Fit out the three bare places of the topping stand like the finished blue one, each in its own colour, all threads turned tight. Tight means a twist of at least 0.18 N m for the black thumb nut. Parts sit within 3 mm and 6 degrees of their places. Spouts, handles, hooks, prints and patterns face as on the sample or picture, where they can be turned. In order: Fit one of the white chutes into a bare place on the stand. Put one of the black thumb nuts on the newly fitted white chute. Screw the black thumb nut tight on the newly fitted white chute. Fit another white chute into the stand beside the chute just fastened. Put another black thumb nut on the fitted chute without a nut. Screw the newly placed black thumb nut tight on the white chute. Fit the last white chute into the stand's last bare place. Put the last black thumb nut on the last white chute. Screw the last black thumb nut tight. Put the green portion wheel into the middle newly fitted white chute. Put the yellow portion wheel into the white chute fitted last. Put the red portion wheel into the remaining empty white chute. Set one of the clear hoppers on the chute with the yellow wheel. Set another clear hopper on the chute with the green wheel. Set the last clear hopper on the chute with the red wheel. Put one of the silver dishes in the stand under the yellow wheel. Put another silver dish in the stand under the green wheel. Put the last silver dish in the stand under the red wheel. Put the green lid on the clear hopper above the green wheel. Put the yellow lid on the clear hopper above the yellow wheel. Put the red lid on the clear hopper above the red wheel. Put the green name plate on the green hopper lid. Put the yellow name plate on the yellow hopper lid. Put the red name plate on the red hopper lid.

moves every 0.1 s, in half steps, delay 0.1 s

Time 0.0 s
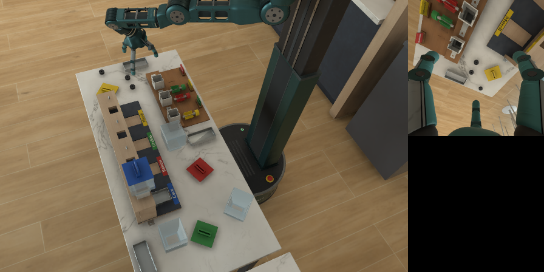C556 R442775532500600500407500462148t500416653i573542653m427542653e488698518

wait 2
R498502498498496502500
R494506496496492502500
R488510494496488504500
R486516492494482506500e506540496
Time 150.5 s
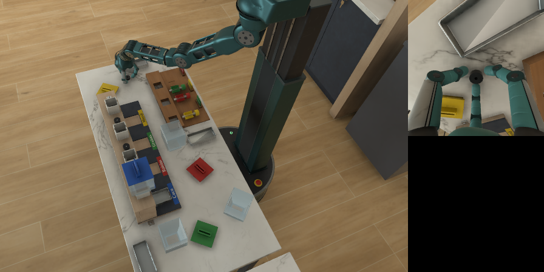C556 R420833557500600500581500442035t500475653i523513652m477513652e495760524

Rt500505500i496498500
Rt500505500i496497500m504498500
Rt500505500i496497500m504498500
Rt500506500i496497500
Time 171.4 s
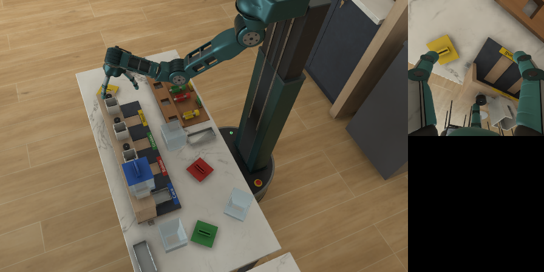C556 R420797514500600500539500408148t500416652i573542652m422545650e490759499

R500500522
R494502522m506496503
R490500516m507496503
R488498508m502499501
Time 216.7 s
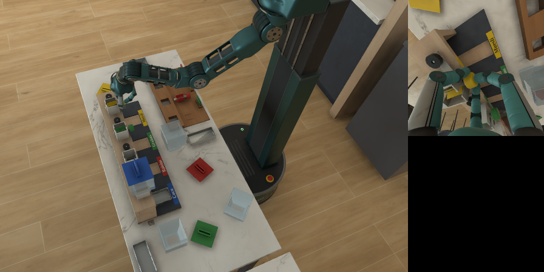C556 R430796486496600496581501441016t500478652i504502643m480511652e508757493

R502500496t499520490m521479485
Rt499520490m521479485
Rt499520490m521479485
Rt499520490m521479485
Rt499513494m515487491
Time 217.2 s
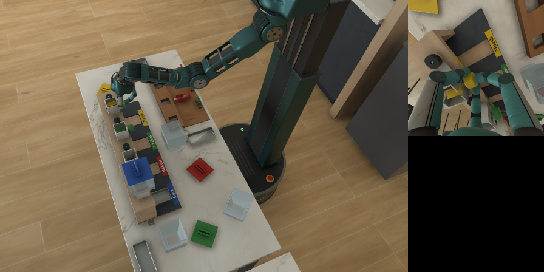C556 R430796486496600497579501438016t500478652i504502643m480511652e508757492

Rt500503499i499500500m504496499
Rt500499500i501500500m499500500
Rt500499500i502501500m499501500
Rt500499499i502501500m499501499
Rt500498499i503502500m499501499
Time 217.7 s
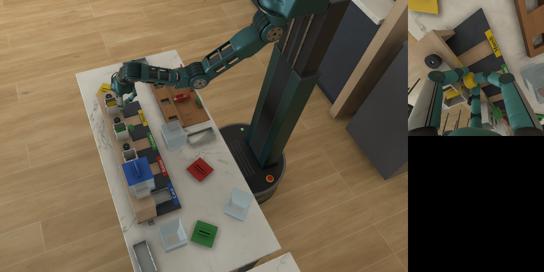C556 R430796486496600497579501438021t500475652i505503644m478513652e508757492

Rt500493500i511506504m494503500
Rt500492500i516509506m494504500
Rt500495500i516509507m496502500
Rt500499500i512507505m499501500
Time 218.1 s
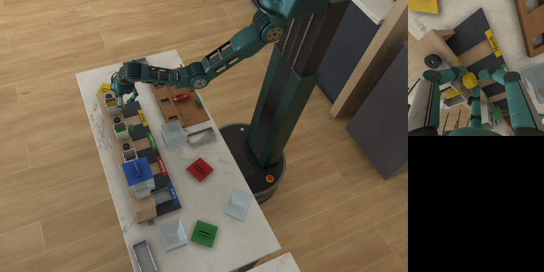C556 R430796486496600497579501438040t500468652i518511649m473516652e508757492

Ri508504503
Ri505503502
hold
hold
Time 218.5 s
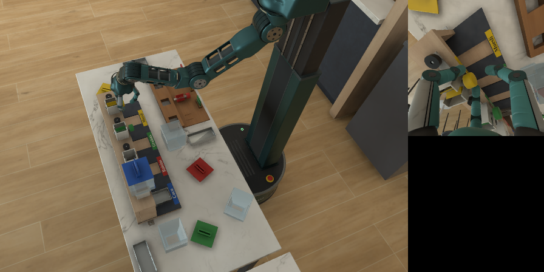C556 R430796486496600497579501438045t500469652i526515652m473516652e508757492

R500480500t500499500i502501500m499501500
R500462500
R504454502
R512460506
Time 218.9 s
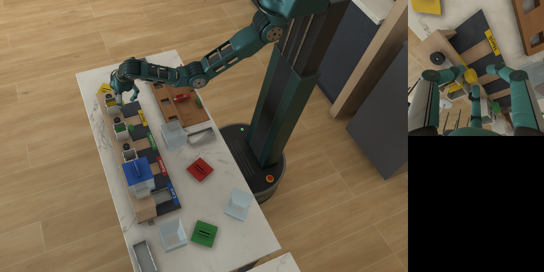C556 R431789486496600497579501438048t500468652i528516652m472516652e507755492

R530476518
R554496533
R576516547502500498500
R587528553
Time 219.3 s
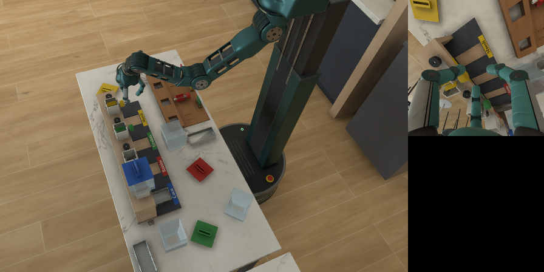C556 R443789494496600497579501438048t500468652i528516652m472516652e513763496

R591536555
R593538557502500496500
R593538557502498496500
R591538557
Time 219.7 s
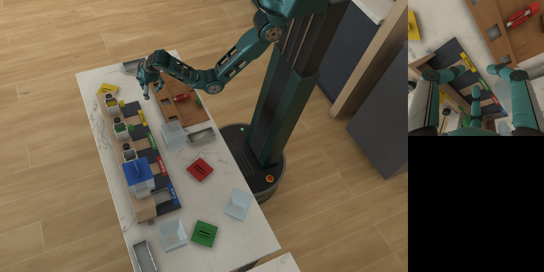C556 R461796504497600498579501439048t500468652i528516652m472516652e530777502

R591538557502500496500
R591536555502500496500
R591536555
R591538557502498498500
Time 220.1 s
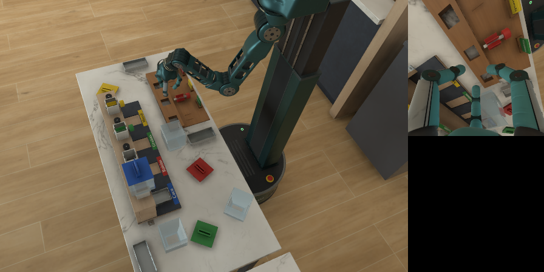C556 R481804516498600499579500439048t500468652i528516652m472516652e549785508

R589538555
R586536551502500498500
R572536543
R552536533502500498500
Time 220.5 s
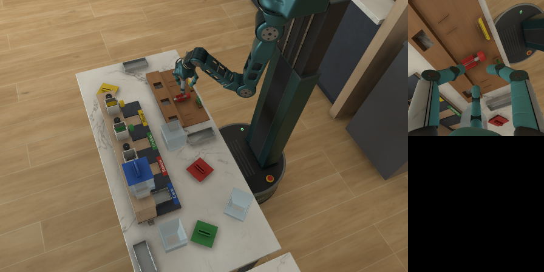C556 R498812527499600500580500440048t500468652i528516652m472516652e569788509

R530534518
R512530508
R502520502
R500508500
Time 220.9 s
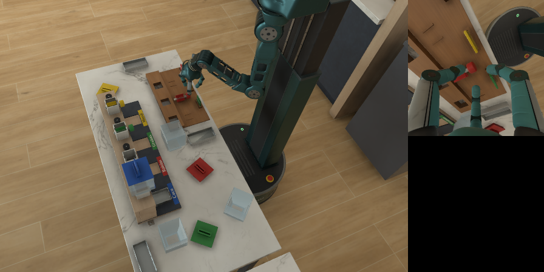C556 R502818530500600500580500440048t500468652i528516652m472516652e575788508

R500500500
hold
hold
hold
R498520500
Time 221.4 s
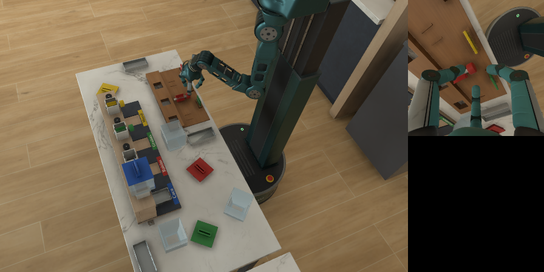C556 R502818530500600500580500440048t500468652i528516652m472516652e576788508

R498540500
R498548498
R500544498
R500536500498500500500
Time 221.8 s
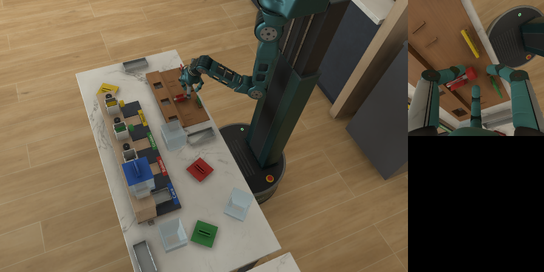C556 R502827529500600500580500440048t500468652i528516652m472516652e578788508

R500526500
hold
R500504500
hold
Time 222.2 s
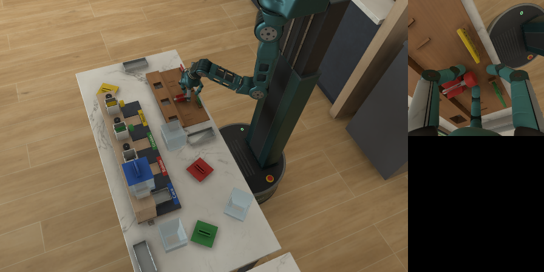C556 R502830529500600500580500440048t500468652i528516652m472516652e579788508

hold
Rt500502500i498499500m502499500
Rt500508500i493496500m507496500
Rt500511500i490494500m510494500
Rt500511500i490494500m510494500
Rt500502500i496498499m503498499
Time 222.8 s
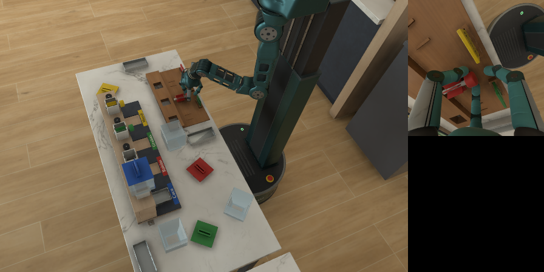C556 R502830529500600500580500440030t500476653i519511652m478513653e579788508

Rt500510495i487493493m515492492
Rt500520489i478487485m526485483
Rt500525486i474485481m530482479
Ri483490488
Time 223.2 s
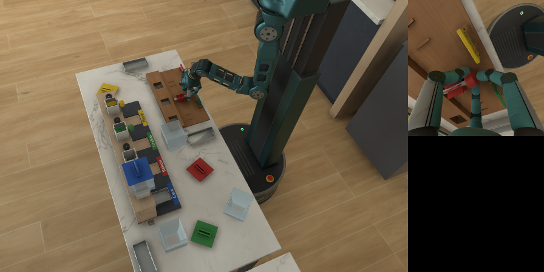C556 R502830529500600500580500440017t500478651i504502643m480511651e579788508

Rt500526487i489493493m531482480
Rt500520491i495497498m525485486
Rt500518492i498498499m522486488
Rm522486488
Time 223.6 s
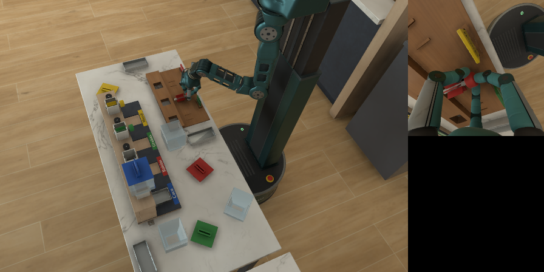C556 R502830529500600499580500440017t500477652i504502644m480511651e579788508

R500496500m522486487
R500480500
R498464496i496498498m522486487
R490450480m522485487
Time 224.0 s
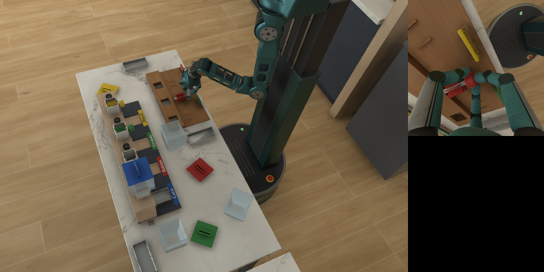C556 R502826529500600500580500440017t500477652i504502644m480512651e578788508

R482444460502498500500m522485487
R471446434m522485487
R463452414500498500500t500520490i495497497m523484486
R459456404t500523489i492495495m526482484
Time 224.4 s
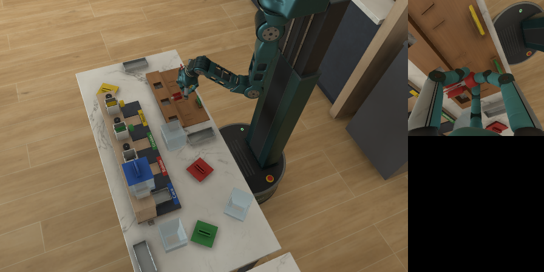C556 R495814514499600501581501441017t500477652i504502644m480511651e569788509

R459456402498498500500t500522490i494496496m525483485
R459458402t500523488i493496495m526482483
R459458402498498500500t500519491i497498498m522484487
R459458402500498500500m522484487
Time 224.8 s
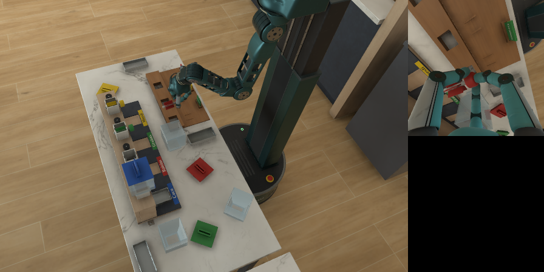C556 R487805493499600500581501442017t500478652i504502644m480512652e554786502

R459458404500498500500i497498499m521484487
R459458402m521484487
R459458402498498500500m521484487
R459458402m521483487
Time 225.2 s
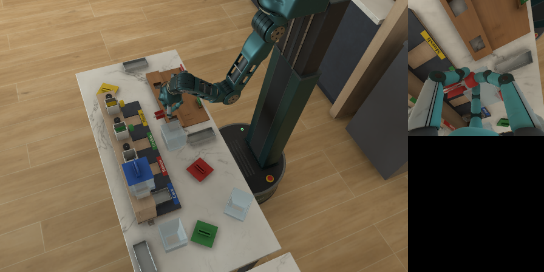C556 R479797474500600501582501443017t500478652i504502645m480512652e540779490

R459458402500498502500m521483487
R459458402i497497497m521483487
R459458404m521483487
R461458404t499520490i495497497m522482486
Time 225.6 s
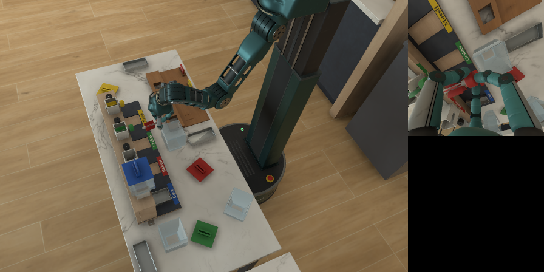C556 R470788453499600501582502443017t500478652i504502644m480512652e529768476

R459458402498502502500t499523488i493495495m525480483
R459460404498504502500t499525486i490494493m528479480
R461464408t499526486i489493492m529478479
R467472418t499526486i490494493m529478479
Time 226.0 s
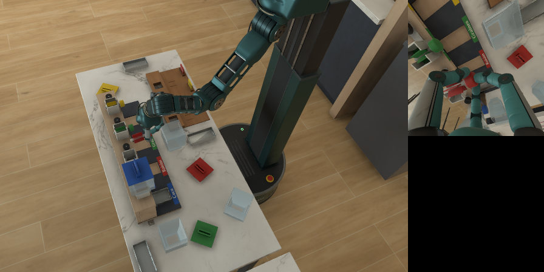C556 R461779430499600501581502442016t500478652i503502644m480511651e521752462

R473482432500502502500t499526486m529478479
R480504454t499526486m529478479
R488522474t499526486m529477479
R494526488t499526486i491494494m529477479
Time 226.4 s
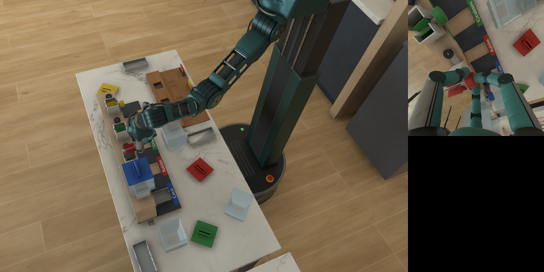C556 R457780422498600501581502441016t500478652i503502644m480511651e518741455

R498522496t499524487i494496496m527479481
Rt499519491i500499500m521481487
Rt499519491m521481487
Rt499519491i499499500m521481487
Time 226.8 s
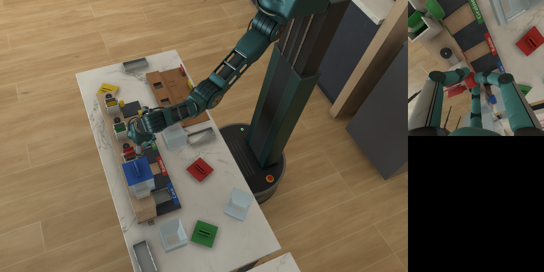C556 R457783421498600501581502441017t500478652i504503645m480512652e518742455

R500500502t499520490m521481486
Rt499520490m521481486
Rt499520491i498498499m521481486
R500500500t499520491m521481486
R500502502498502500500t499520491m521481486
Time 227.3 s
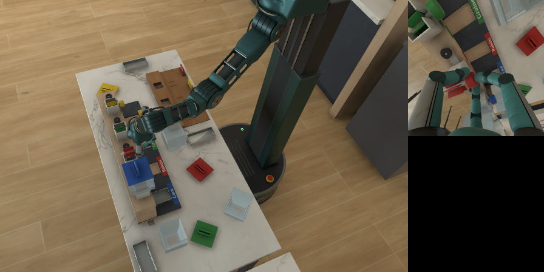C556 R457783421498600501581502441017t500478652i505503645m480512652e518742455

R500506502t499520490m521481486
R500510502498500502500t499520490m521481486
R500514502498500502500t499520490m521481486
R500518502t499520490i498499499m521480486
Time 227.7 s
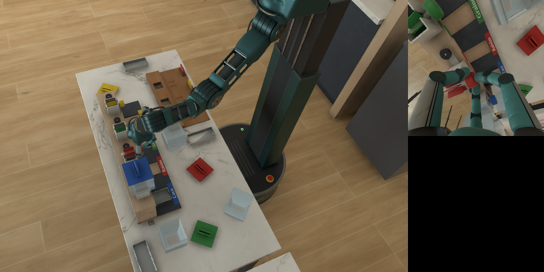C556 R457785422497600499580502440017t500478652i505503645m480512652e519744456

R500520500t499520490m521480486
R500522500t499520490m521480486
R500522500t499520490m521480486
R500522500t499520490m521480486
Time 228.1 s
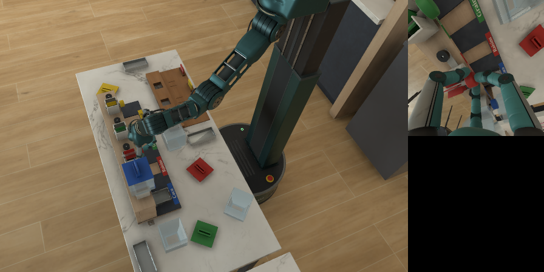C556 R457789422497600499580502440017t500478652i505503645m480512652e519745457

R500522502t499521489i497498498m523479484
R500520502t499522488i496497497m524478483
R500520502t499522488m524478483
R500520502t499525486i493496495m527477480
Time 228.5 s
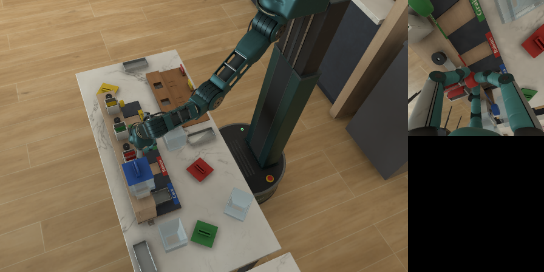C556 R457794422497600499580502440017t500478652i504503645m480512652e520746457

R500514502t499527485i491494493m530476477
Rt499527485m529476477
R500500500500502500500t499525486i491495494m528476479
R502500498500508500500t499525486m528476479
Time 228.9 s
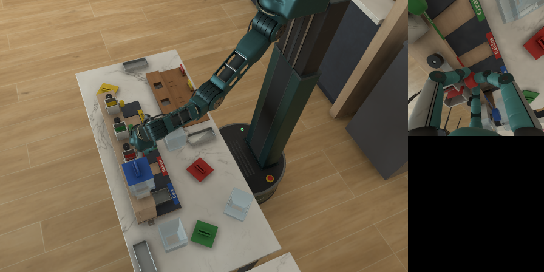C556 R457796422497600499580502440016t500478651i504502644m480512652e520747457

R502500496500508500500t499525486i492495495m528476479
Rt499526486m528476479
R500500500500502500500t499525486m528476479
Rt499525486m528476479
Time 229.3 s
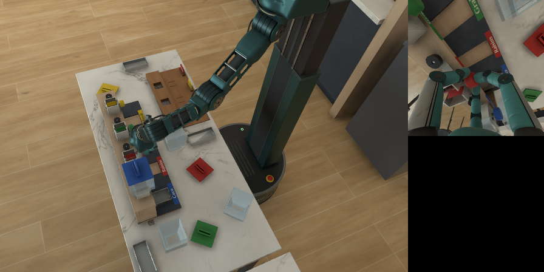C556 R457796421497600499578502437016t500478651i504502645m480512652e520746457

Rt499525486m528476479
Rt499513494i496498497m516487491
Rt500501500i499500500m501500500
Rt500499500i501500500m499500500
Rt500499500i501501500m499501500
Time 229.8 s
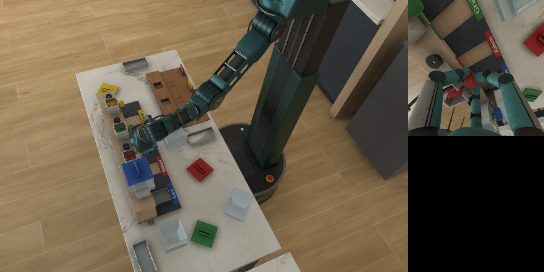C556 R457796421497600499578502437019t500476652i504503645m478513652e520745457

Rt500499499i502501500m499501499
Rt500498499i503502500m499501499
Rt500493500i514508504m494503500
Rt500492501i517510506m493504501
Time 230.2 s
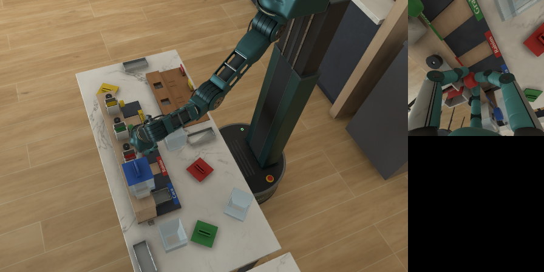C556 R457796421497600499578502437024t500474651i507504645m477513652e520745457

Rt500495501i516509506m496503501
Rt500499500i511506504m499500500
Rt500501500i506504502
hold
